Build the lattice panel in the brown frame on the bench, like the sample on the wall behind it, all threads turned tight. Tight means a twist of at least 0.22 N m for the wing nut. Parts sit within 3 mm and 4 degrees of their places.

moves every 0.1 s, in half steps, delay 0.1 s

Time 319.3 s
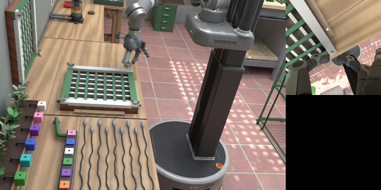C532 R508684609503600506544493589019t500478658i530625657m500520660r470624657e537614699

R500500500500432500500
R502500499500428500500e492462501
R502498499500428500500
R500500500500428500500
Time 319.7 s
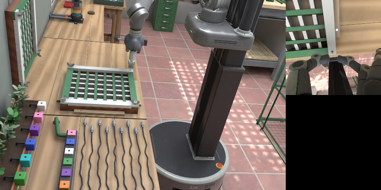C532 R508684609500600507495493600019t500478658i530625657m500520660r470624657e534605699

R500500500500428500500e497464503
R499500498500428500500
R500498500499428498500
R500498500499428498500e502464506
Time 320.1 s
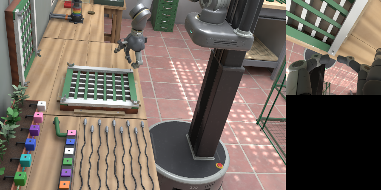C532 R508684609496600506442493581019t500478658i530625657m500520660r470624657e533596699

R500500500498428501500
R500500500498428501500
R500500500500428500500e503466501
R500500500500430500500
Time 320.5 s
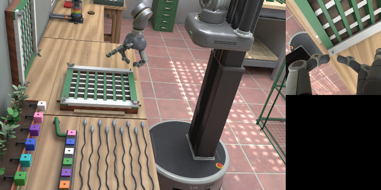C532 R508684609494600502407493537019t500478658i530625657m500520660r470624657e534588700

R500500500500428500500e506472504
R498498501500428500500
R498498501500428500500
R498500501500428500500e504470500
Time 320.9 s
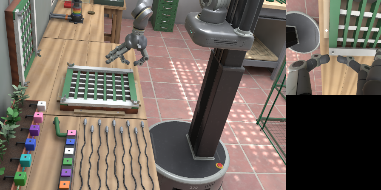C532 R508684609493600499402493482019t500478658i530625657m500520660r470624657e534581700

R500500500499432498500
R500500500499438498500
R500500500500454500500
R500500500500470500500
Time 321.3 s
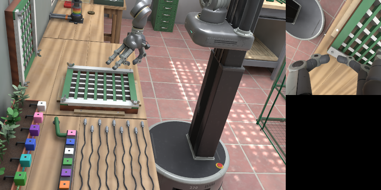C532 R508684609495600496425493435019t500478658i530625657m500520660r470624657e534574698

R500498500498486501500
hold
R500500500
hold
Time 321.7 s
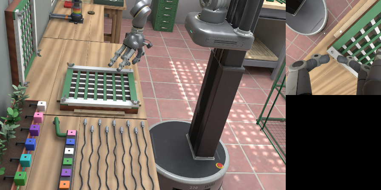C532 R508684609495600494435493425019t500478658i530625657m500520660r470624657e535572698

Rt500501500m500499500
R500502500
R499504498502500499500
R499506498
R499508498e496512500
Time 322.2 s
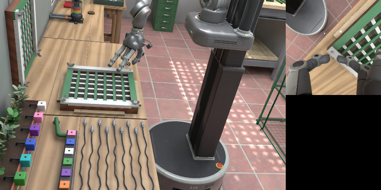C532 R508685609495600495434493425018t500478658i530625657m500520660r470624657e534572698

R500510500
R499512503
R498514501
R500514500
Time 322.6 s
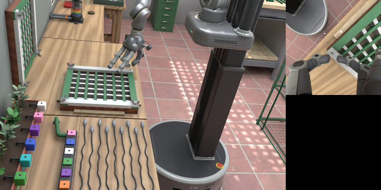C532 R508687609496600495434493425018t500478658i530625657m500519660r470624657e533574698

R502514499
R502516499t500504500m500496500
R500514500m500495500
R500510500500502500500t500499500m500499500
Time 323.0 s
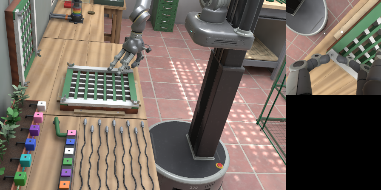C532 R508690609496600495434493425017t500479658i530625657m500519660r470624657e532576697

R500506500500508500500t500503499i500497502m500495498r500498502
R500502500500516500500t500502500i500499500m500499500r500501500
R500500500500530500500t500503498i500498502m500494497r500498502e503516507
R500500500500544500500t500507496i500496504m500488494r500495504
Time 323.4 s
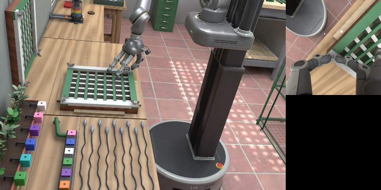C532 R508692609495600495429494429009t500482657i530623658m500514659r470624657e532578697

R500500500500546500500t500501500i500501500m500498500r500499500
R498500501500542500500i500502498m500504503r500504496e505526509
R500500500500526500500t500498502i500503497m500507504r500503497
hold
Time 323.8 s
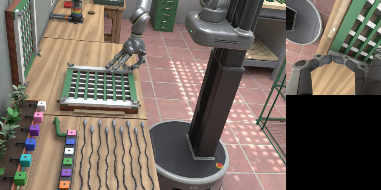C532 R507692609494600497410494457003t500484656i530623659m500510658r470618662e533583699

Rt500499501m500502501r500503497
Rr500507494
R500500500500506500500r500508493
R501500502500542500500
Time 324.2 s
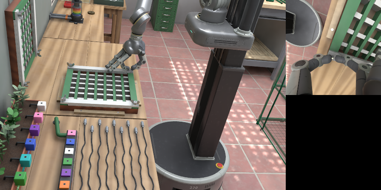C532 R507692609494600497409494460008t500483658i530624657m500515660r470617663e533584699

R501500502500580500500e504540505
R500500500501588502500r500505496
R500500500501578502500
R500500500500546500500
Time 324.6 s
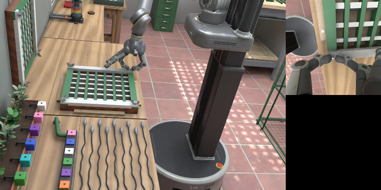C532 R508692609493600500401493508009t500483658i530624657m500515660r470622660e533591700

Rr500501499e502514499
hold
hold
R501502502500542500500
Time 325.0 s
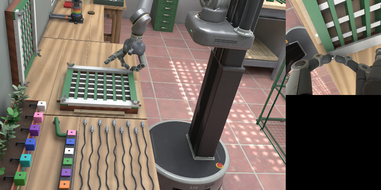C532 R507692609493600502404493528009t500483658i530624657m500515660r470625657e533594700

R501498502500584500500e504546499
R500500500500590500500
R500500500502578499500
R500500500502546499500
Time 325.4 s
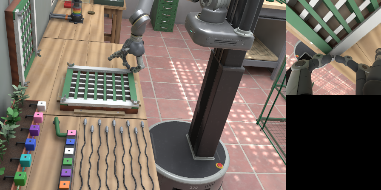C532 R508692609495600504429494570009t500483658i530624657m500515660r470625657e534601700

hold
hold
R503500501500542500500e506528500
R503500501500584500500
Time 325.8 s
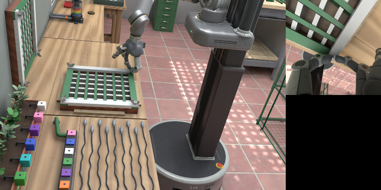C532 R508692609497600506444493583009t500483658i530624657m500515660r470625657e534604699

R500500500501590502500e512554498
R500500500501578502500
R500500500500546500500
R500500500
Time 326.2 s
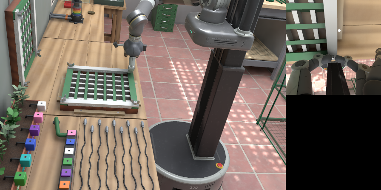C532 R508692610500600507505493600009t500483658i530625657m500515660r470625657e537615699

hold
hold
R502500499500532500500
R502500499500564500500e513540495
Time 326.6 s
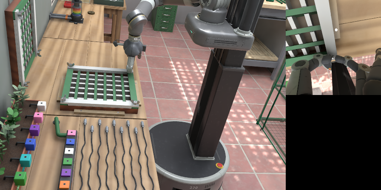C532 R508692610501600507511493599009t500483658i530625657m500515660r470625657e537616699

R500500500500568500500
R500500500500558500500
R500500500502534499500
R500500500e496496500
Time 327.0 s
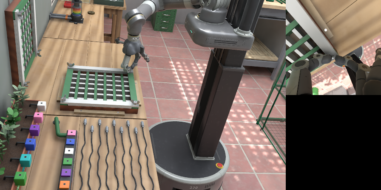C532 R508692609504600505555493583009t500483658i530625657m500515660r470625657e540624698

R499500498500500500500e496492501
R500500500
hold
hold
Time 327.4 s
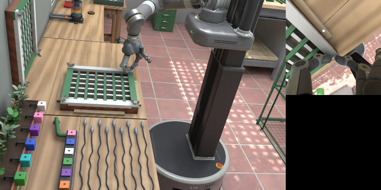C532 R508692609505600506559493580009t500483658i530625657m500515660r470625657e540623698

hold
R500500500500512500500
R500500500500524500500e502504499
R500500500500516500500
hold
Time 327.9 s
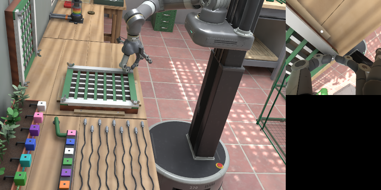C532 R508692609505600505566493574009t500483658i530625657m500515660r470625657e540624698

hold
R500500500500490500500t500494500m500506500
R500498500500478500500
R500494500500476500500t500495500
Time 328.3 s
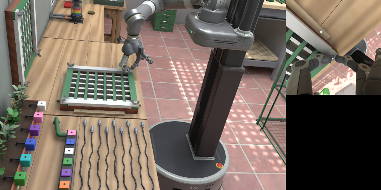C532 R508692609505600505565493575010t500482658i530625657m500516660r470625657e540623698

R500488500500482500500
R500476500500488500500
R500466500500492500500
R500470500500488500500
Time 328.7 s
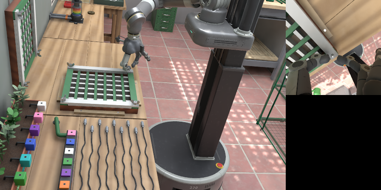C532 R508689609504600506554493584020t500478658i530625657m500521660r470625657e538619699

R502480499500476500500
R499490498500458500500
R499498498500442500500e493472503
R500500500500434500500
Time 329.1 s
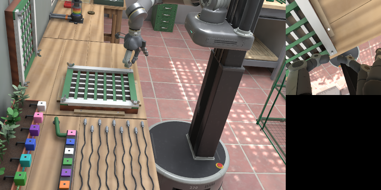C532 R508684609503600507536493593020t500477658i530625657m500521660r470625657e536612699

R500500500500430500500
R502500499499428498500
R500500500499428498500e498466505
R500500500500428500500
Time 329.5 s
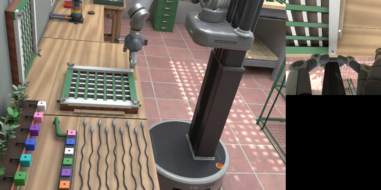C532 R508684609499600507483493598020t500477658i530625657m500521660r470625657e534603699

R500498500500428500500
R500498500500428500500
R500500500497428499500e503466503
R500500500497428499500
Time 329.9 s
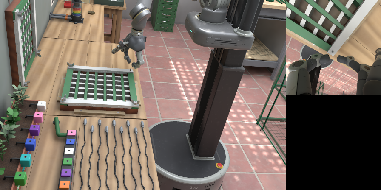C532 R508684609495600506433492573020t500477658i530625657m500521660r470625657e533594699

R500500500500428500500e503472503
R500498500500428500500
R500500500500428500500
R500500500500428500500e503464501
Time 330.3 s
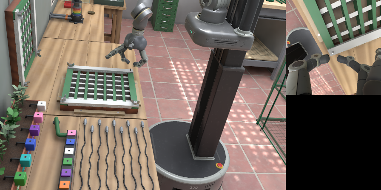C532 R508684609494600502404493526020t500477658i530625657m500521660r470625657e533587700

R500498500499428498500
R498498501500428500500e504470500
R498500501498428501500
R500500500499432498500
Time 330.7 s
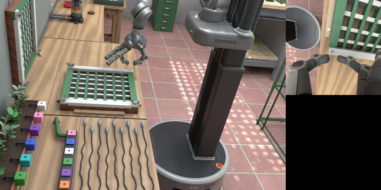C532 R508684609493600498405493469020t500477658i530625657m500521660r470625657e534579699

R500500500500438500500e503474497
R500500500500454500500
R500498500500470500500
R498498501500486500500
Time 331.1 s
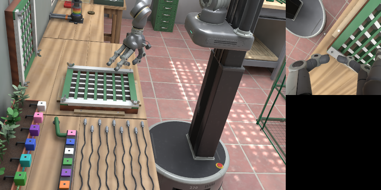C532 R508684609495600495429493430020t500477658i530625657m500521660r470625657e534573698

hold
hold
R500502500t500501500m500499500
R499504498
